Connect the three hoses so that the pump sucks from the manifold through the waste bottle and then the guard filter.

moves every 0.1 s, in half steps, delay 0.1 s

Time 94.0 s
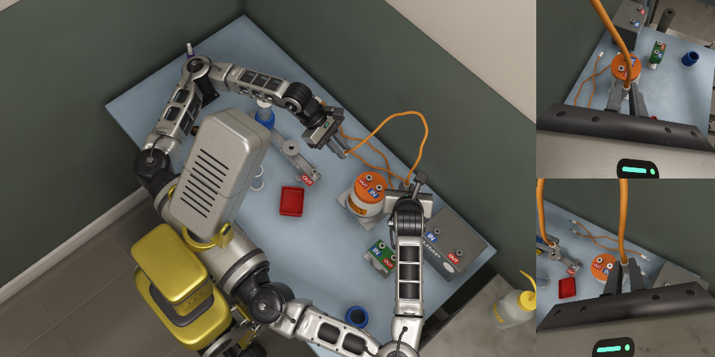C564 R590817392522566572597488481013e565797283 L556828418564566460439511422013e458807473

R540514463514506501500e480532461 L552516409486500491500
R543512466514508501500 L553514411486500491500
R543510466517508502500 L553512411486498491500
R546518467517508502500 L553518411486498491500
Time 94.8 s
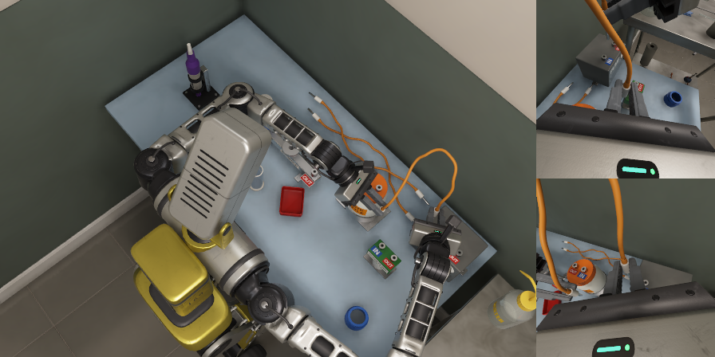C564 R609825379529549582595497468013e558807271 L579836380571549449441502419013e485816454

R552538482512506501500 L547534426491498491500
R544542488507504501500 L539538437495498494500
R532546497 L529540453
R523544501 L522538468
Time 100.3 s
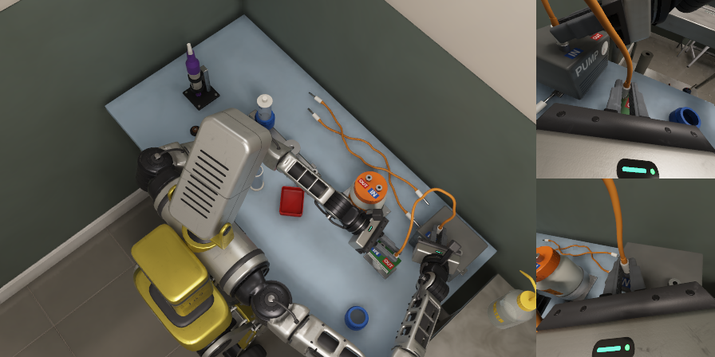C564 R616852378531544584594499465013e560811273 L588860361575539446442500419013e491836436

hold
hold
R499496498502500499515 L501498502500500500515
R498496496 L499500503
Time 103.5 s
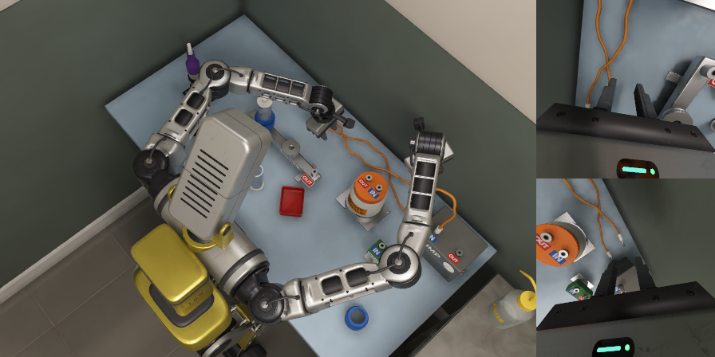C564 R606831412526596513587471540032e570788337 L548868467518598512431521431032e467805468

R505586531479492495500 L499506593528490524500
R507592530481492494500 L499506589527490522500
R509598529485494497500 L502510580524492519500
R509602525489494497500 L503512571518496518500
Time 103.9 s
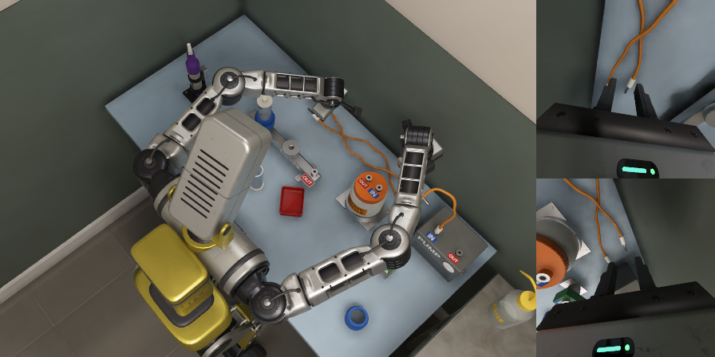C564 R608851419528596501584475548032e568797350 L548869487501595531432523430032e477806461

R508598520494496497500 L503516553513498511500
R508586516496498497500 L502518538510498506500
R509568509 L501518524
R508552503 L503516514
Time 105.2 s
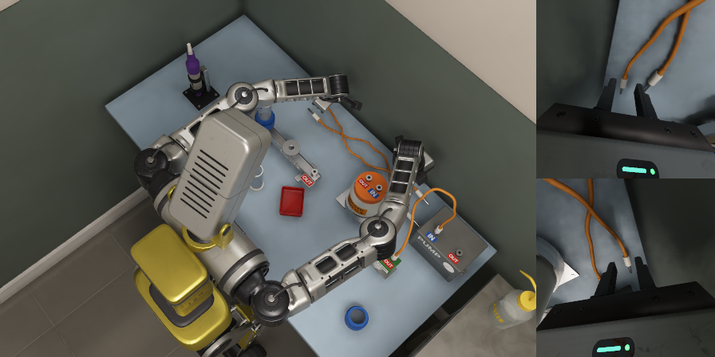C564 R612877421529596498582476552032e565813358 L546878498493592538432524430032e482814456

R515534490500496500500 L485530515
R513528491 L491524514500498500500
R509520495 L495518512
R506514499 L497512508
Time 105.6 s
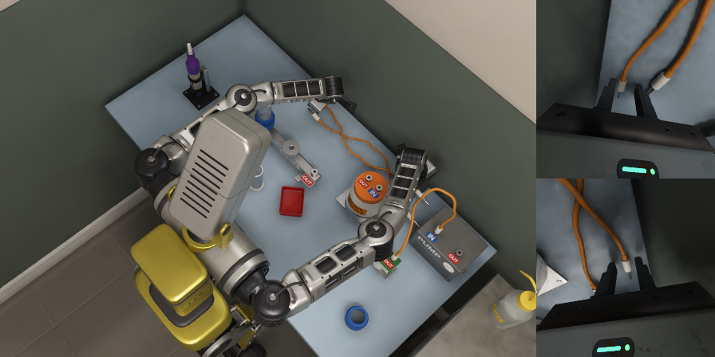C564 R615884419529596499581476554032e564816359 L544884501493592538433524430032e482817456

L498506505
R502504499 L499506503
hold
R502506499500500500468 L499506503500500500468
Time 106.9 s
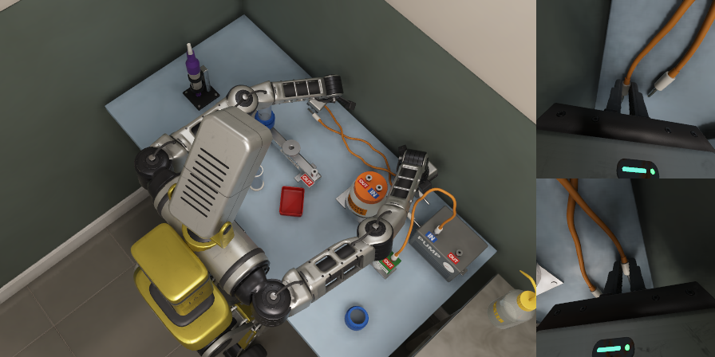C564 R616882419529596499581476554013e564813359 L544881502493592538433524429013e482814456

R500454500e498454501 L500454500e500454500
R500464500e498462501 L500462500e500460500
R500478500e500476500 L500476500e499472498
R500492500 Le502492499
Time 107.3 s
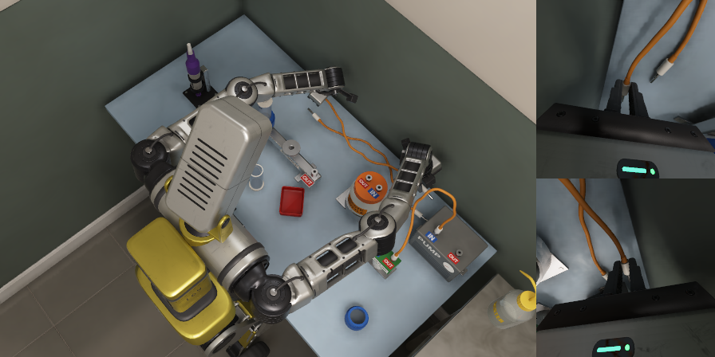C564 R616874419529596499581476554013e564805359 L543873502493592538433524430013e482805456

R500498500
R500494500 L500496500
R500492500e498494501 L500492500e498492501
R500494500 L500492500e500492500
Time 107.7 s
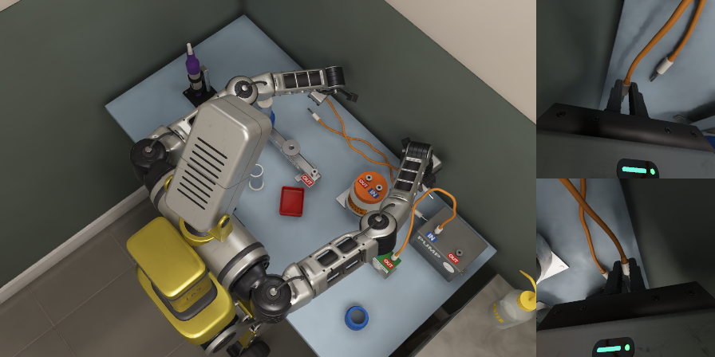C564 R616873419529596499581476554013e564804359 L544873502493592538433524430013e482805456

R500494500 L500494500e497492499
R500492500 L500494500e499490498
R500490500 L500490500
R500490500e498492501 L500490500e500490500
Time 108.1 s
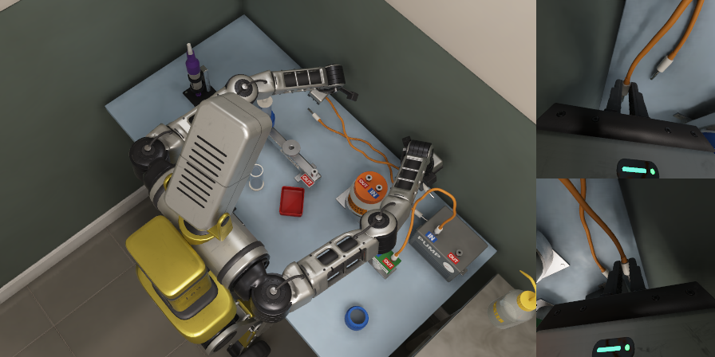C564 R616871419529596499581476554013e564802359 L544871502493592538433524430013e482803456

R502490499e500490500 L500490500
R500490500e500492500 L500490500
R498492501e500490500 L500492500
R500492500 L500492500
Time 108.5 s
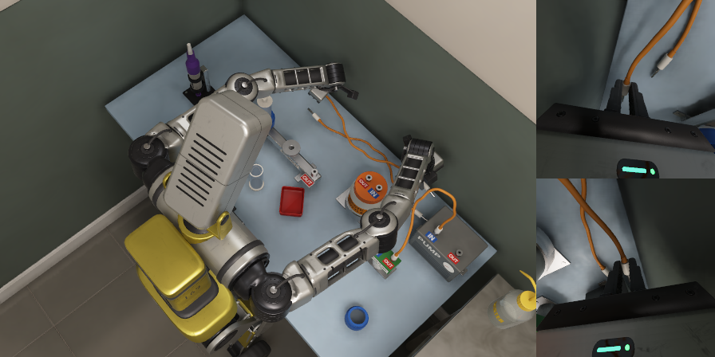C564 R616869419529596499581476554013e564800359 L544869502493592538433524429013e482801456

R500492500 L500492500
Re500496500 Le498494501
R500496500 L500496500
R500498500
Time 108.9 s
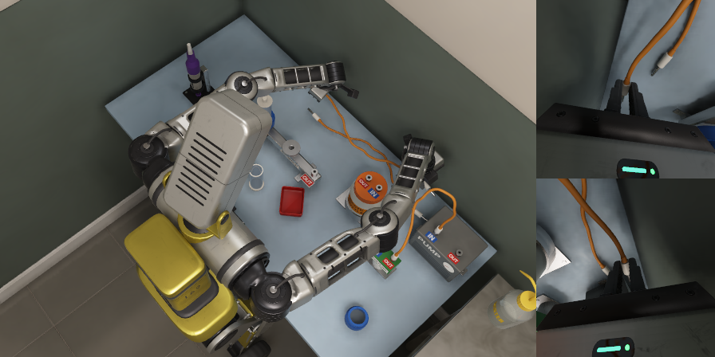C564 R616868419529596499581476554013e564799359 L544868502493592538433524429013e482800456

hold
hold
R496480500 L499484498
R489460501503502501500 L500472496501498497500
R472448508514504504500 L503468489501492488500
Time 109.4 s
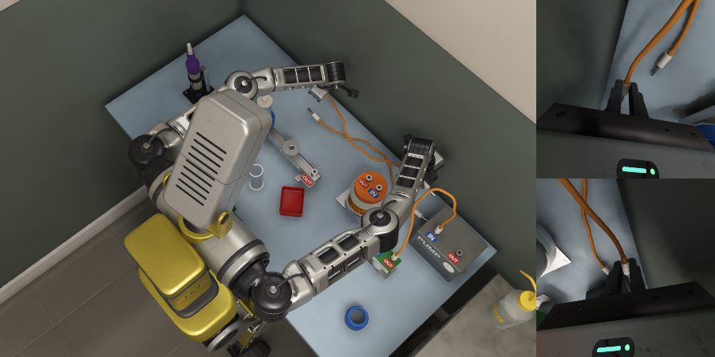C564 R615866419529596499581476554013e565796357 L544866502493592538433524430013e481798458

R456450516524506508500 L506474481499488480500
R450458526533506507500 L508480477499484476500
R450470533536504508500 L510488477499484476500
R451478535537502510500 L512494476497484477500
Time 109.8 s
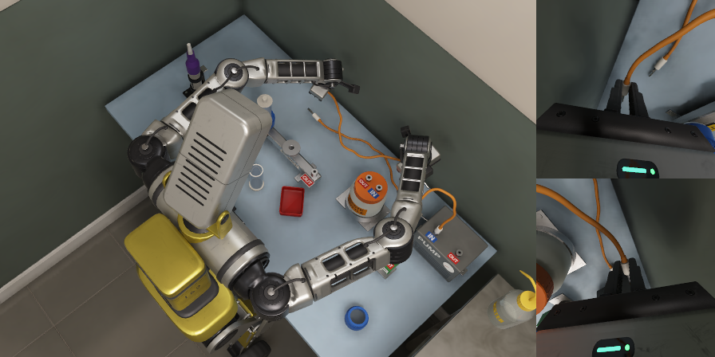C564 R607856423526595516584470546013e571790346 L545861498503593538444533424013e474793464

R451478535539502509500 L510494477496482475500
R451476535539502509500 L509492475498482474500
R448476534537500510500 L510490472498482474500
R447476532538500512500 L509490470498482474500
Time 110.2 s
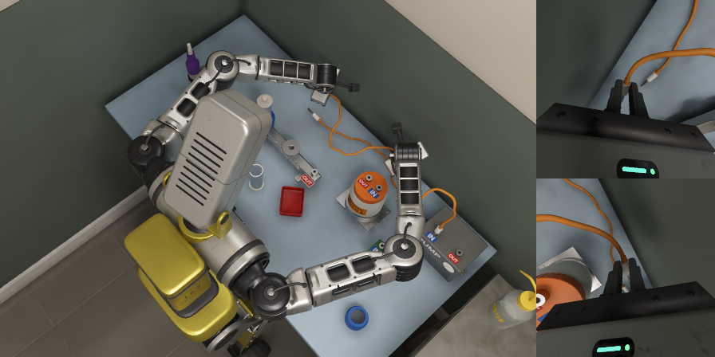C564 R596851431520589541586464535013e574790337 L547860493515592537461540417013e468791467

R446476531538500512500 L508490469498482474500
R444472527538500512500 L506488465498482474500
R442472524536502513500 L506486463498480474500
R442470519537504514500 L504486460497478472500
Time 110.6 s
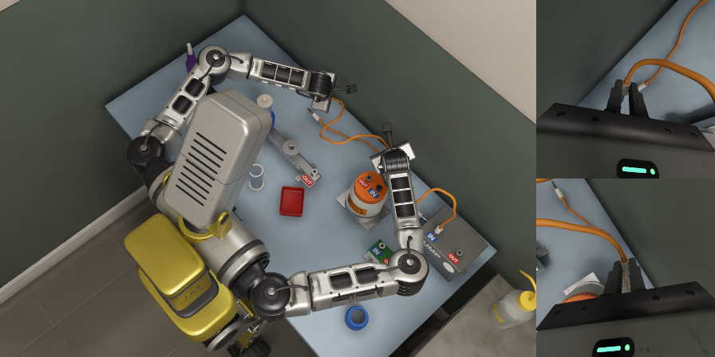C564 R584846437513576564590463525013e575793329 L549857486527588539481544412013e464790470

R445470515535506515500 L502484456497478472500
R448472509533508516500 L500482453499478471500
R452474503531510515500 L499482451499476469500
R457476496529514516500 L495482448499476469500
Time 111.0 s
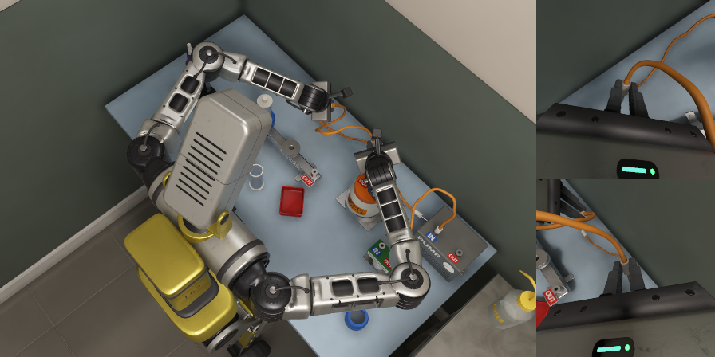C564 R573839439510558581594469512013e575799323 L549854476539582543504545411013e460790472

R466476491526518516500 L492482446499476469500
R476478483524522515500 L491482444499476469500
R485480476524522515500 L490484442499476469500
R495482469524524515500 L487484441501478468500
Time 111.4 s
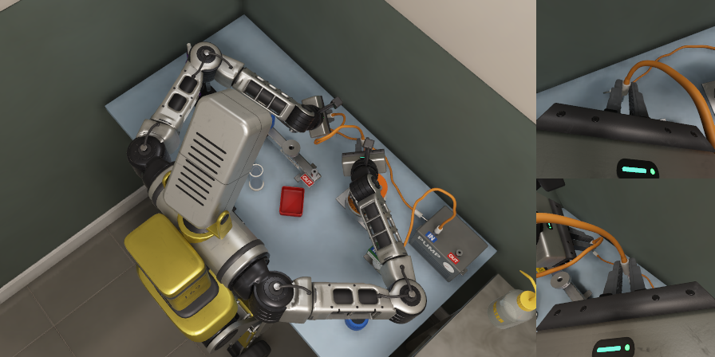C564 R566834437515544589598479493013e574810316 L547850464549571550530540413013e460792472

R501480468523524513500 L485486442501478468500
R505482470519520510500e476556467 L486490451501480472500
R504482473518514509500e460582471 L487494457500484478500
R511486469517512507500e440610473 L487496462500484479500
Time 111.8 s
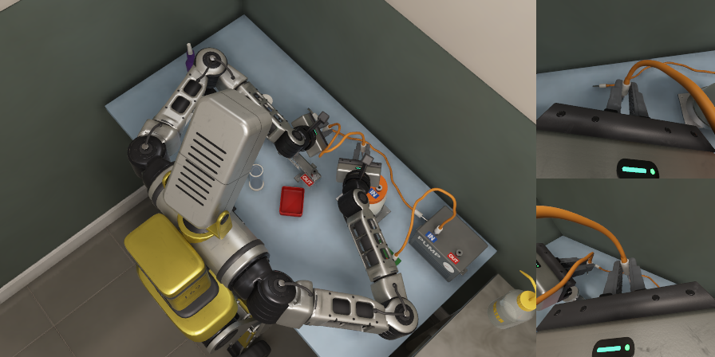C564 R566830430526532591597490476013e568823309 L544847453556560558550532419013e464796470

R520488460518512504500e427612468 L484498456501482477500e536510479
R527488452518514504500e428588461 L481498451503480471500e549496469
R528488447516510505500e440554455 L478498450504478469500e556492461
R528492447511506503500e456530451 L476502454501478468500e558496456
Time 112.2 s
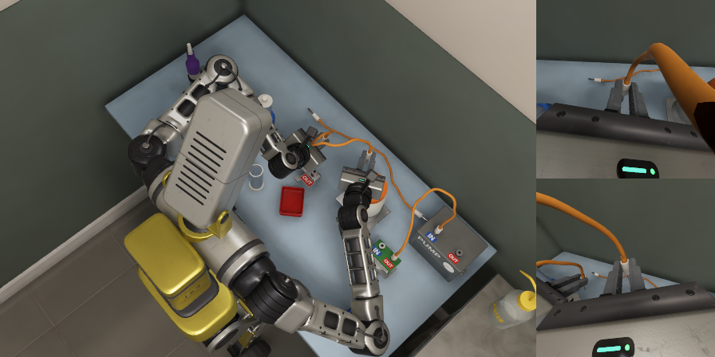C564 R570827421533521592594498467013e554841301 L540846443558548566565522427013e474797464

R531500447507504501500e467514450 L477510460500480470500e554504456
R532504449e474502450 L479514464501482472500e548514454
R532508454e486490451 L479520468500484478500e542514455
R530510462e492484459 L483522473500488482500e541498454
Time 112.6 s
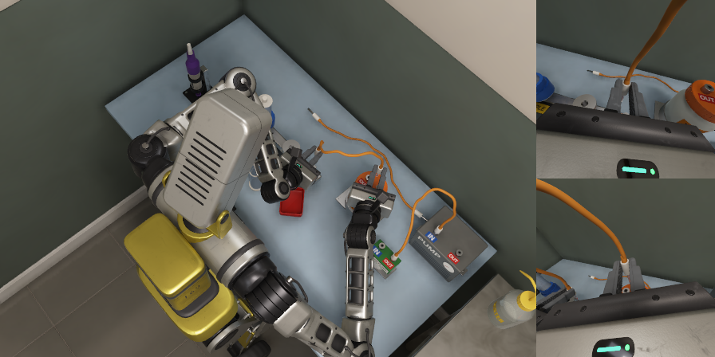C564 R577827410534517592594500465013e549842290 L535848435557535574578506437013e484799454

R525514474e491490471 L489524483499492489500e535492459
R517514484e490498485 L494520492499494494500e524494472
R508510494e493502495 L496512497
Re497502499
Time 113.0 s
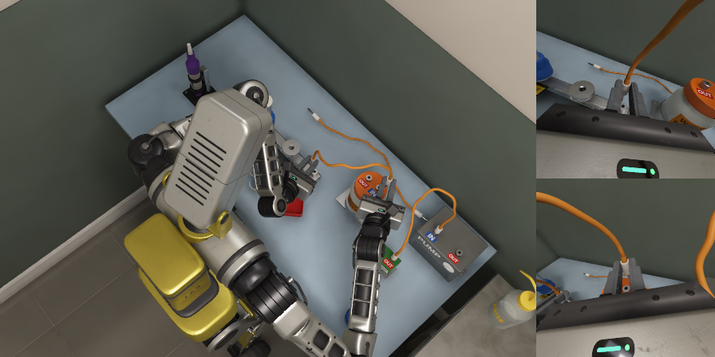C564 R581830405534517592594500465013e547841286 L533853432555531578581500442013e489797448

L500502500500500500500
R500500500
hold
hold
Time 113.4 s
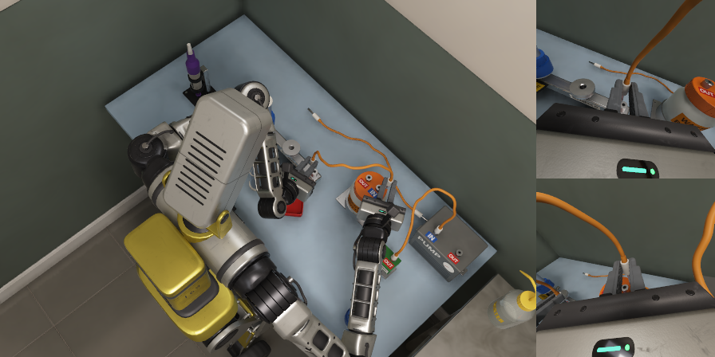C564 R581830405534517592594500465013e547841286 L533853431555531577582500442013e489798448

hold
hold
hold
L499500498
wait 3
R490506507 L506506499e508494489
R481512515 L512512498e513492482
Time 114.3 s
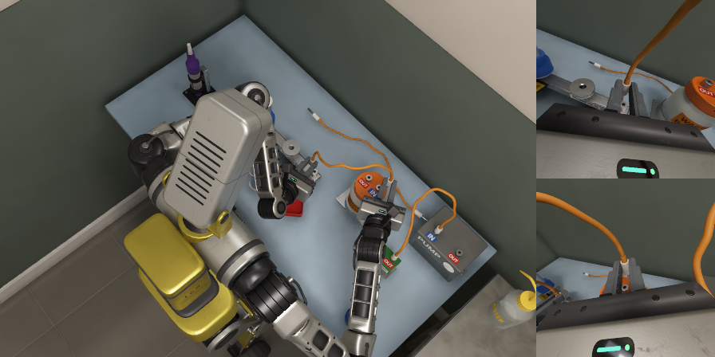C564 R581830405535517592594500465013e547841287 L533854431555531578582500442013e490797447

R480516517e483528520 L514516497e513496482
R486516512500498500500e482524516 L510516497e510500485
R494516505e482518509 L504514498e509498486
R498514501e487514505 L500512500e508496489
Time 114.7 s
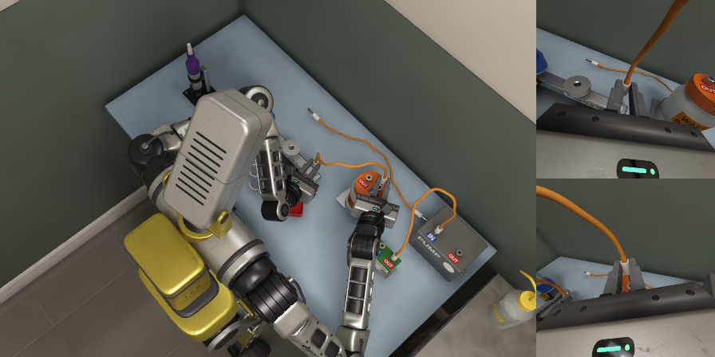C564 R578834408534517593594500466013e543847290 L536857431555531578582500442013e492797444

R500512500 L500510500e509492486
R500512500 L500510500e506496490
R500512500 L500512500e504504491
R500512500e488512504 L500514500
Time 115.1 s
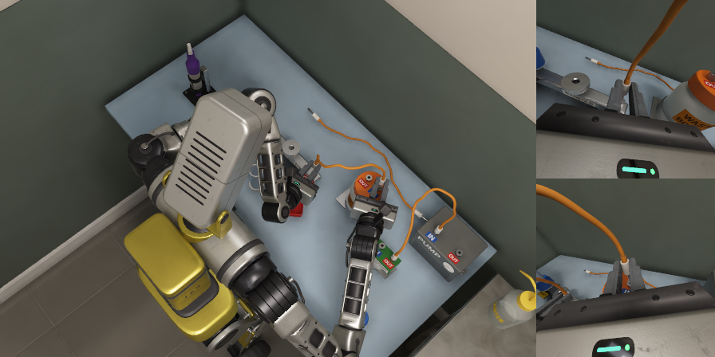C564 R578836408534517593594500466013e541847290 L536859431555530578582500442013e493796442

hold
hold
hold
hold
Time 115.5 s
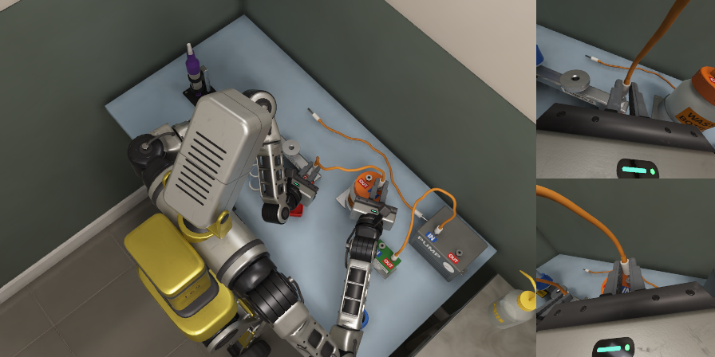C564 R578837408534517593594500466013e540849290 L536860431555531578582500442013e493797442

R500508500 L500508500
R500518500e486510503 L500518500
R500524500498500501500e480514506 L500522500
R501530502e482512505 L500528500497500504500
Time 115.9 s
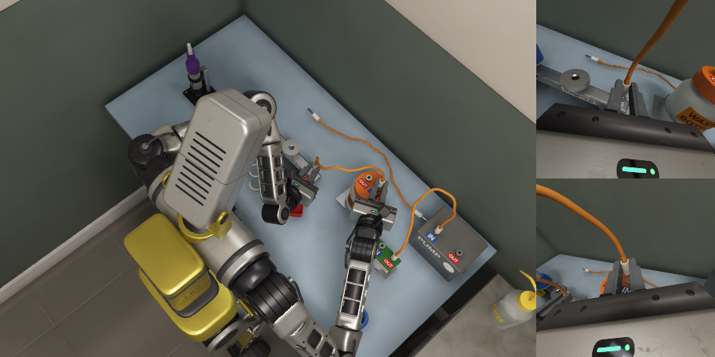C564 R577838408534516593594499466013e538851291 L535862431555530578582500442013e494799441

R501536502493500504500 L501532502496500505500
R501536502 L500534500494500505500
R501542502491500505500 L500540500
R501550502489500506500 L500548500489502510500
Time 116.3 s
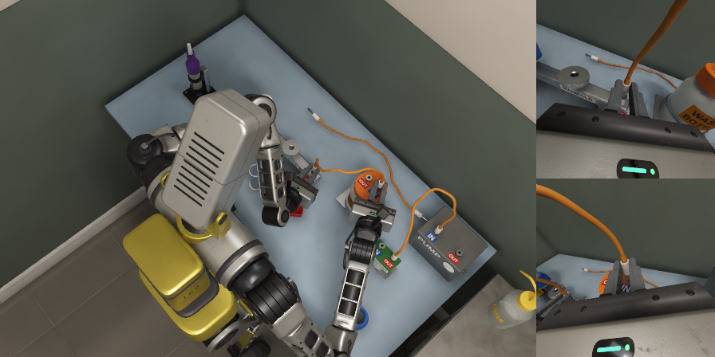C564 R577840408534515593594499466013e536851291 L536864431555528579582500443013e494801440

R500558500486500507500 L500546500
R503564501484500508500 L498544501489500510500
R501564502482500509500 L498546501488500511500
L498544501486502512500
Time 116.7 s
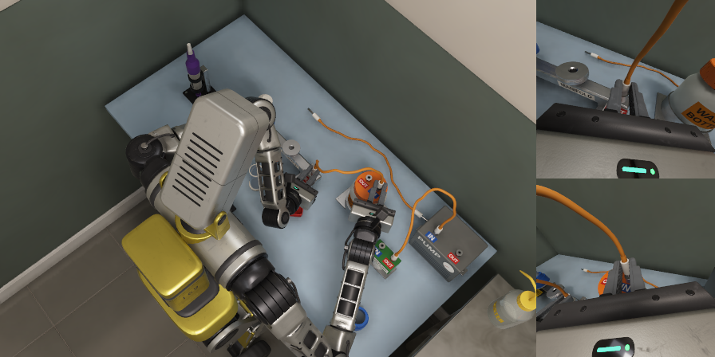C564 R577842408534515593594499466013e536852291 L536866431555528579582499443014e494803440

R500548500
hold
hold
R500550500484500508500
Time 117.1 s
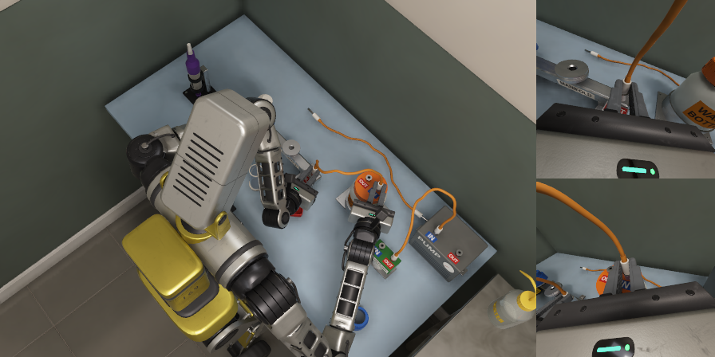C564 R578843408534516593594499465013e536852291 L536867431555529578582499443013e494803440

R500556500
R500556500482500509500
R500554500 L498536501
R500540500486500507500 L498526501491502509500
R500524500490500507500 L498516501493502508500
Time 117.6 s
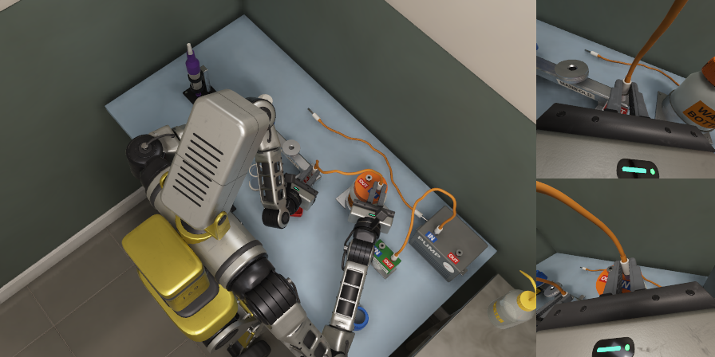C564 R578843408535515592594499465013e535852291 L536867431555529578582499443013e494803440

R500508500494498505500 L498506501496500505500
R500496500497498504500 L498498501497500504500
R500494500498500501500 L498496501
hold
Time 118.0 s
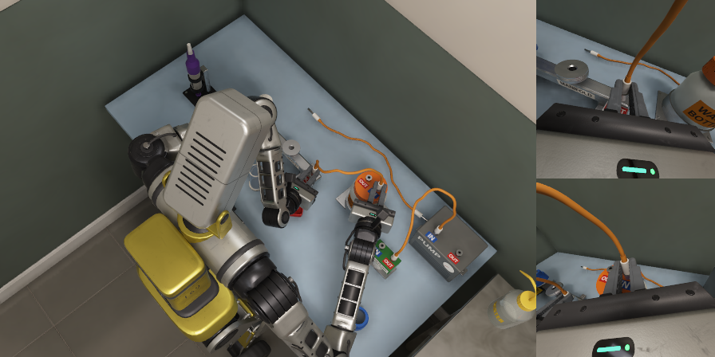C564 R578843408534517593594500466013e536852291 L536867431555531578582500442013e493802441

hold
R500496500500500500515 L500498500502500499515
R498498496 L499498498
R492500480 L490498485500500500500
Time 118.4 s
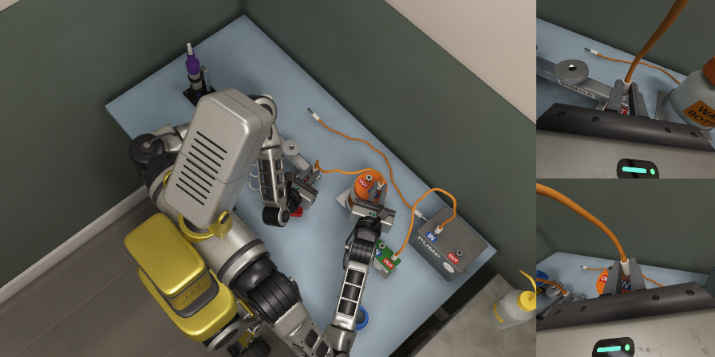C564 R578842408534517593594500466028e536852291 L536866431555531578582500442028e493801441

R486488465 L480494470499500503500
R480458463e503478462 L476482463500502504500
R478430471 L480470466499506507500e508480489
R481408490 L487464475499510512500
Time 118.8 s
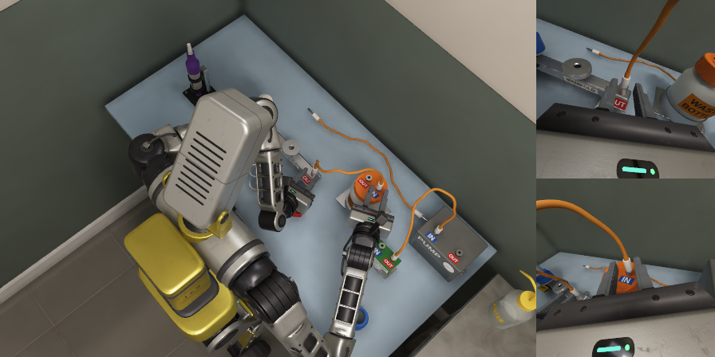C564 R574836401534518592594500466028e536848284 L532864425555533577581502441028e495800439

R484394508497498499504 L493462483502512517504
R485388524493496499500 L498466492500514522500
R485392531490494498500 L498470496499518528500
R483400536486492499500 L495478503499518532500e490422507
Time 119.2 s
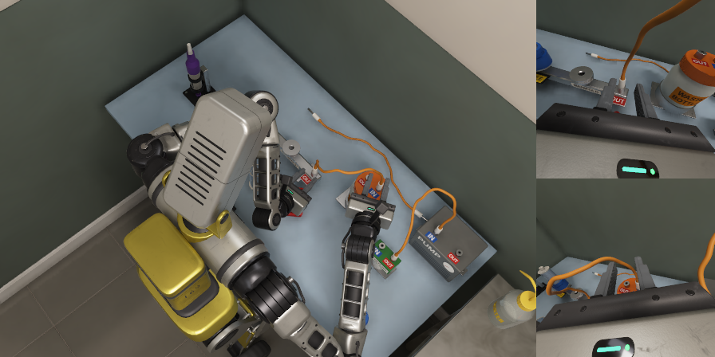C564 R571813403532521592594499467032e550843297 L531856422557540571574512434032e493790442

R483408541481490499500 L493482508500516534500e486420512
R482416543478488500500 L491486514499516537500
R480426544476486501500 L488490520495516539500
R479434545474482502500 L486494525494514537500e455470551
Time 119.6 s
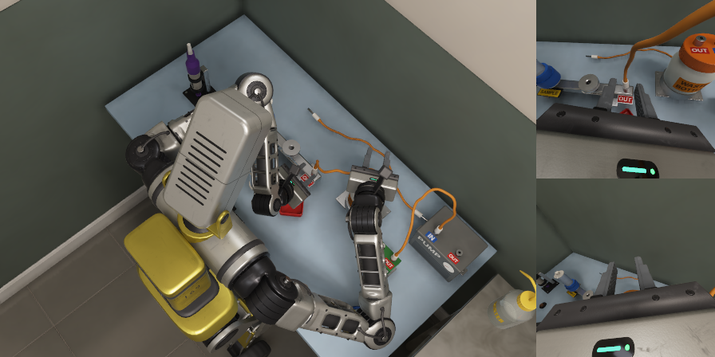C564 R567795412525534591597494475032e567828318 L529852424553555564559530425032e489776446

R478440543471480501500 L488494529494514537500
R478448543471478501500 L488498533494514537500
R479454542472476503500 L488498538493516538500
R483464541472476503500 L492500540492518536500
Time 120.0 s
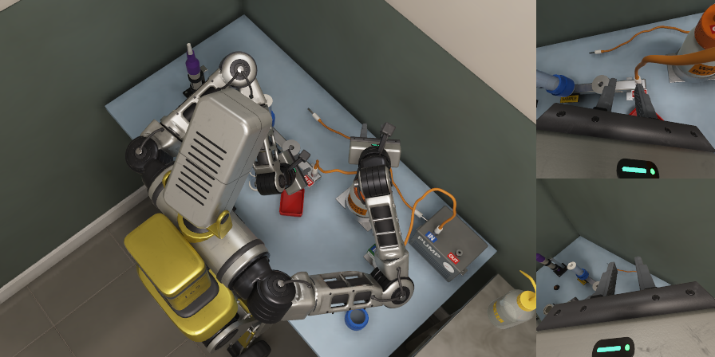C564 R562783422511553584599492492032e572810337 L526851430542571556541540418032e478770456

R486472539472476503500 L494502544491518534500
R494484535471476501500 L497506547491520534500
R501496531470476500500 L504506550490524532500
R509510527471476497500 L509508552491526530500
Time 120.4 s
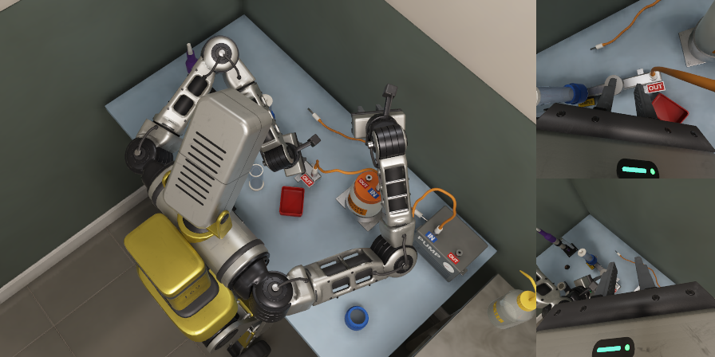C564 R560778429496570571599495511032e570796349 L525851440530584546518542411032e468768462

R517522523470478495500e490450523 L514510552490528528500e481502510
R526538516470480491500e492452511 L519512553491532525500e479506516
R536550508469480489500e493460508 L523512553491534521500
R546564501470482486500e494476510 L525518552491534521500
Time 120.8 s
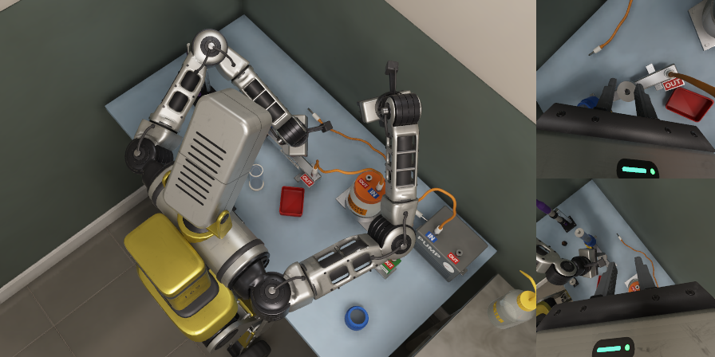C564 R564784434489584553596495529032e568786353 L529853451521592534491536407032e463769466

R552574495469484485500e494486505 L530520552492536520500
R559586487471486484500e499492503 L532520549495538516500
R560592482470486482500 L531520547495538516500
R564596475470488482500 L530522543497536515500
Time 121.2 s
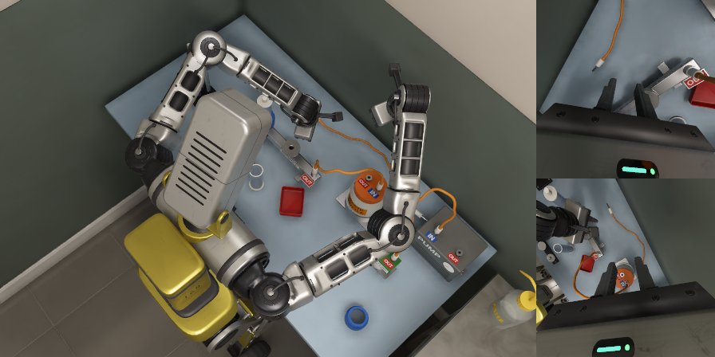C564 R575800432494595531591492542032e567784354 L535858462516596524463528411032e465775467

R562600472471490484500 L526522541497534515500
R561602466471490484500 L522522538499534514500
R557600463472490485500 L520522534499532516500
R554600460473490487500 L517522532501528515500
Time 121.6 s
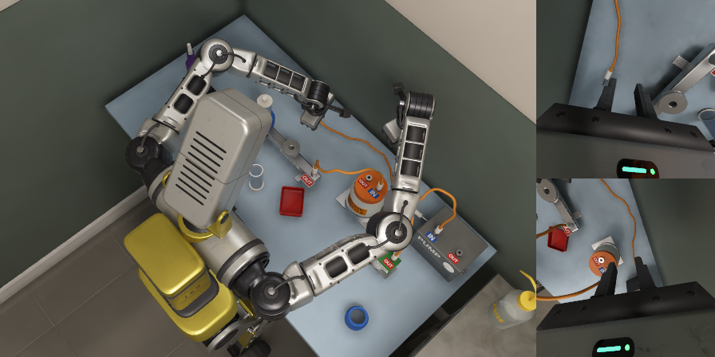C564 R588822426504599510586492551032e567790354 L540862470509598519440520423032e470782466

R551600460474492489500 L513520529501526515500
R548602459475492491500 L509520527500522513500
R545602461477492492500 L509522525500518513500
R540604461483494493500 L508522523502514512500
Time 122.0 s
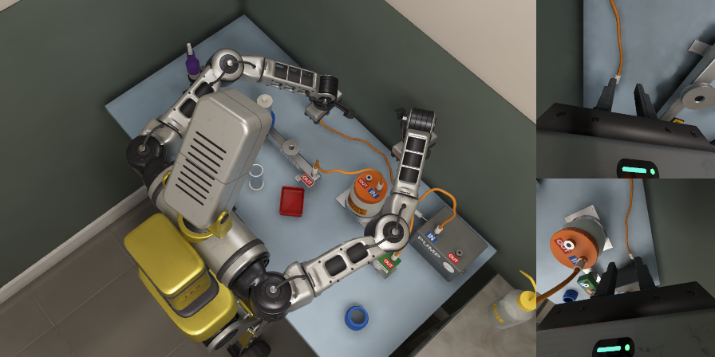C564 R599843417511599491582496557032e566797355 L543867476502598518425513435032e475788462

R538604464486494496500 L506522520501512511500
R531600468489496497500 L505520513499508507500
R523588474492496497500 L503520510500506504500
R515572481 L502518508
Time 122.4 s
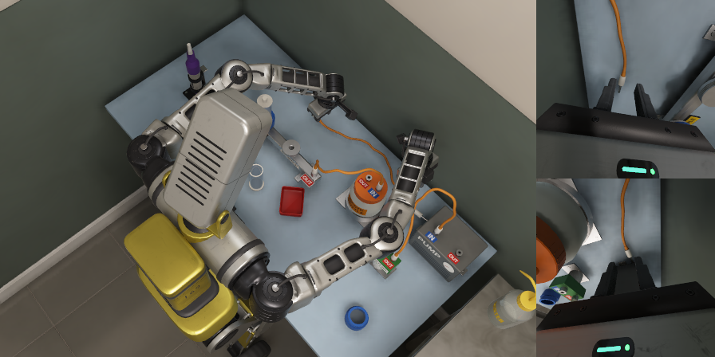C564 R606865410514597482579500561032e565806356 L544871480496598518420508441032e479793459

R511554487 L501514506501502502500
R506530495500500500500
hold
L500500500
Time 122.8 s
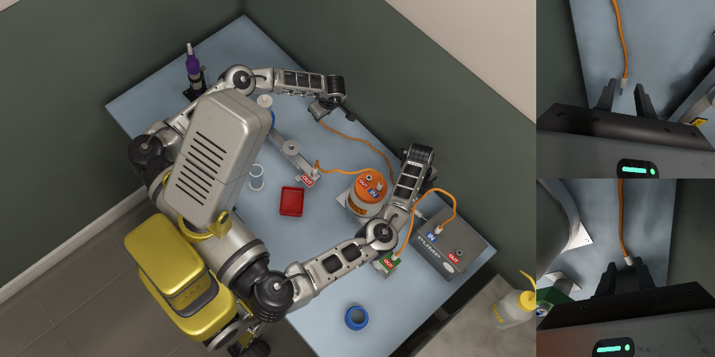C564 R609875407515597481579500561032e563809357 L544874481495598518419507442032e480795458

hold
hold
R505516493500490500500 L497516506500498500500
R510530488500482500500 L493532513
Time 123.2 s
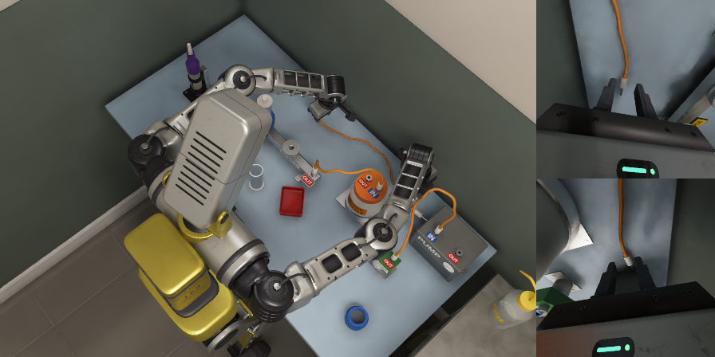C564 R609875407515597481577500564032e564810356 L544875482495598518419507442032e480796458

R512540485500478500500 L493542517500496500500
R511538487500480500500 L495540516
R511534487500486500500 L494534514
R511528490 L495528512
